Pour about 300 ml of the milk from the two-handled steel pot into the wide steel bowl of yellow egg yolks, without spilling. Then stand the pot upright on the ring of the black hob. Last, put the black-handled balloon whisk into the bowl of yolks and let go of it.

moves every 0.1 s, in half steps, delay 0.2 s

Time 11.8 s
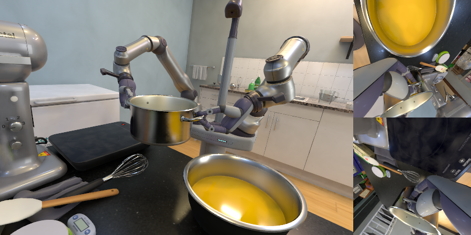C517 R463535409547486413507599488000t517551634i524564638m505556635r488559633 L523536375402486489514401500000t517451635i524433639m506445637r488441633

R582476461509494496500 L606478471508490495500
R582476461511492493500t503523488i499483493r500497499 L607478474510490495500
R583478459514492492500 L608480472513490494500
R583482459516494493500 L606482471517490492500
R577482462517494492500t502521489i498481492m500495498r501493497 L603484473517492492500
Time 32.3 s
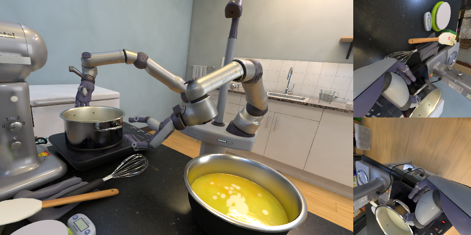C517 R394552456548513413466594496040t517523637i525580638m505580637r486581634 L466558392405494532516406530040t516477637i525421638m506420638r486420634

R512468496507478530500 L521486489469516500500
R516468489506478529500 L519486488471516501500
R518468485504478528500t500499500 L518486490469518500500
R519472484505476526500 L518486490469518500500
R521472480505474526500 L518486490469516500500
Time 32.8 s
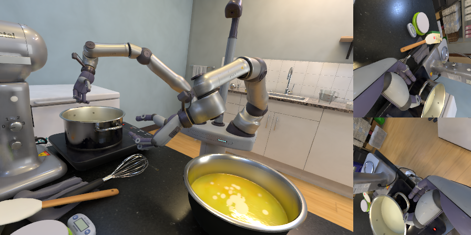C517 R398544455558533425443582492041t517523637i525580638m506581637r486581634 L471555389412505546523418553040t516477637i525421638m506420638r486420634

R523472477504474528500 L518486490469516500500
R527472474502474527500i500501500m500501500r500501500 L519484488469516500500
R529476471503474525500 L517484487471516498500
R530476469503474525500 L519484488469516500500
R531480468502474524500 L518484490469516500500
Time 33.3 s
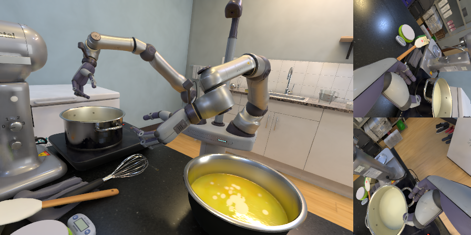C517 R404538449563552442427565479042t517522637i525581638m506581637r486581634 L476551387420521556532436570040t516477637i525421638m506420638r486420634

R533480464502472524500t500499500 L518482490469516500500
R533484464503474523500 L516484489471516498500
R536486461503472523500 L519484488468518499500
R538488460502472524500 L518482490468518499500
R539490458502472524500r500501500 L518484490471516498500
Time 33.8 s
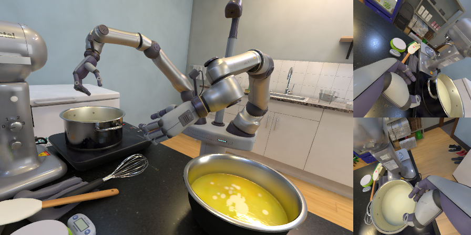C517 R414533440561568460421548461043t517522637i525581638m506582637r485582634 L482547384429539559544459580040t516477637i525421638m505420638r486420634

R540490457503472523500 L518482490469516500500
R540494457503472523500 L516484489468516499500
R543496456503470523500 L519482488468518499500
R541498455503472523500t500499500i500501500m500501500 L518484490469518497500
R543500452503472523500 L521484489469518497500
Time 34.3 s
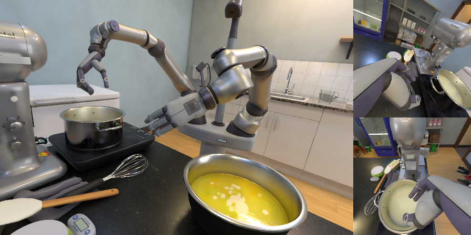C517 R424531429552582478426531440043t517521637i525581638m505582637r485583634 L487543381439557555557483580040t516477637i525421638m506420638r486420634

R544502454501472522500 L520482491469518497500
R544506454502472520500 L518484490469516497500
R544506454503472523500 L517482492469516497500
R546510451504470524500 L518482490469518497500
R546514451503470523500 L520482491469518497500
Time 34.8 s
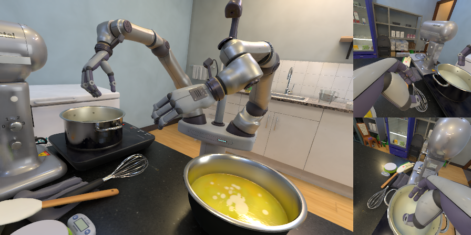C517 R436532417537592493439518423045t517521637i525582638m506583638r485583634 L493539377449574545570505571040t516477637i525421638m505420638r486420634

R545516453503472523500 L520486491467518496500
R546516455503472523500r500501500 L520484491467518496500
R545518453503472523500 L518484490470520496500
R544520454503472523500 L518482490470520496500
R541522455504472524500 L518484490470518496500
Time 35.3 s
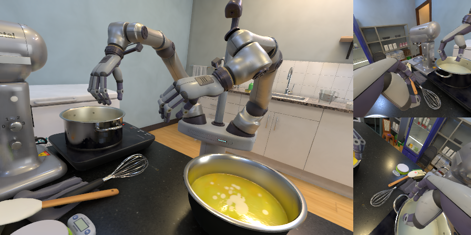C517 R448536405516599504460510409045t517521637i525582638m506583638r485583634 L499535374458587528581522554040t516477637i525421638m506420638r486420634

R541524455504472524500t500499500i500501500m500501500 L519484493467518496500
R539528458503474523500 L519484493468518495500
R539530458503472523500 L520482491468520495500
R537532459505472522500 L518484490470520496500
R536532461504474521500 L520486491470518496500
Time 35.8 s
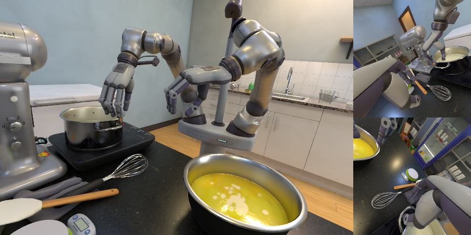C517 R458543393492599509484507402046t516520637i525583638m505583638r485583634 L504531371465594507590531530040t516477637i525421638m505420638r486420634

R532534463503474523500 L519484493468518495500
R529536464504472524500 L519484493468520495500
R525538466505472522500 L517486492471520494500
R523538470504474521500 L520486491471518494500
R520540470504472521500 L520484491470518496500
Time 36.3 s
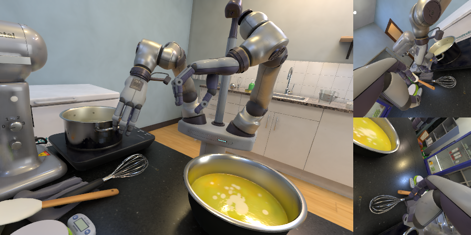C517 R466552382468595508508511401047t516520637i525583638m506583638r485583634 L509527367469594485595532503040t516477637i525421638m505420638r486420634

R515542472504472521500 L520484491471520494500
R508542475505474522500 L518486490469520493500
R506542478506474520500 L518486490469518493500
R504542479505472519500 L521486489471518494500
R496542484505474519500 L520486491471520494500
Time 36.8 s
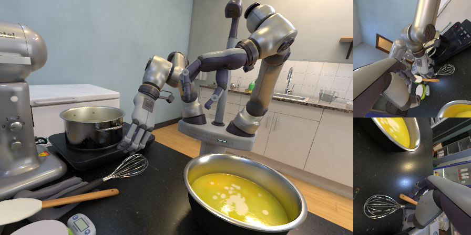C517 R469563374448585502530520407047t516520637i525583638m505583638r485583634 L514522363469588463594523477040t516477637i525421638m506420638r486420634

R493538489504478516500 L517488492475516494500
R492532490503480514500 L512490491479512496500
R492522493504486509500 L509494494485510498500
R492512498501492505500 L507496497492506498500
R496508500501496503500 L504498498497502498500
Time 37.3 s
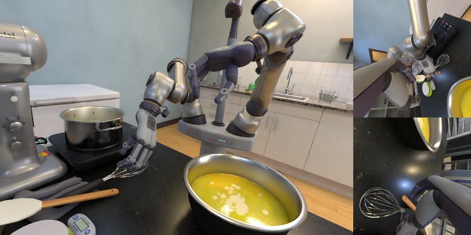C517 R468573370435576492546531417047t516520637i525583638m506583638r485583634 L519518360466578447590511457040t516477637i525421638m506420638r486420634

L501498498498502499500
L500500500
hold
hold
R498502499
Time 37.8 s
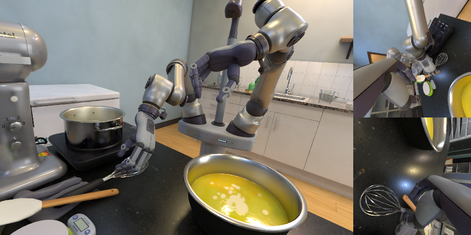C517 R467574369435575491547532418047t516520637i525583638m506583638r485583634 L520518360466577446589509456040t516477637i525421638m506420638r486420634

R496508500
R492518502499500502500
R487526502
R482532503
R480534502
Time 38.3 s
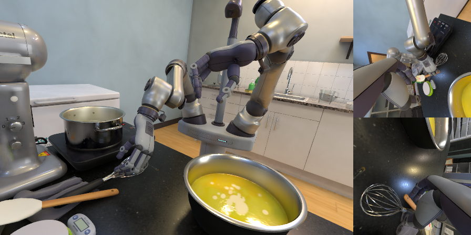C517 R466577370434575491547532418047t516520637i525583638m505583638r485583634 L520518360466577446589509456040t516477637i525421638m505420638r486420634

R481530500
R484528500
R487522502
R493514500
R496506500
